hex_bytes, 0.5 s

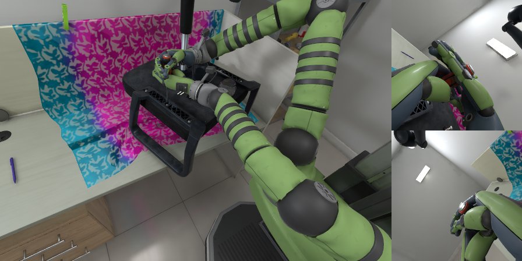R -55 334 515, -19 5 -98, -98 0 19, 0, tips 16 45 146, 22 54 142, 5 42 141. L -68 371 631, -40 0 92, 92 0 40, 23, tips 15 -22 147, 23 -63 144, 7 -58 143. Camera 785, 8 76 65, 99 -11 0

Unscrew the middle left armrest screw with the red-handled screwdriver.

802805800800800800FFF8008008008008008008008008007FE8D878F3AE817802DA27FA8117FB7FE84D8037F682B801
